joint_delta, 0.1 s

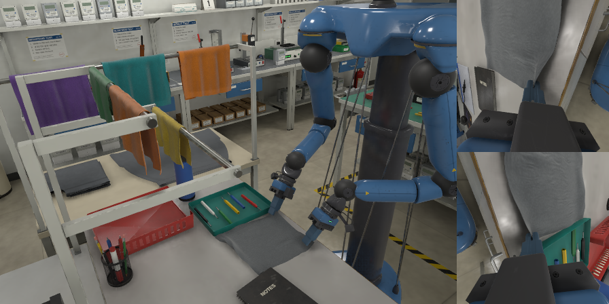R joints -22 -34 120 -10 -50 -64, 346 -144 22, 60 9 -80, 80 -4 60, 2. L joints -40 -26 115 -19 -56 -49, 360 56 21, 59 -15 -79, -79 4 -61, 2. Torso joints 675. Base. Camera 1057 674 834, -48 -76 -45, -83 56 -5

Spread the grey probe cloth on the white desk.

R515513517507485478501 L520514518513483468499
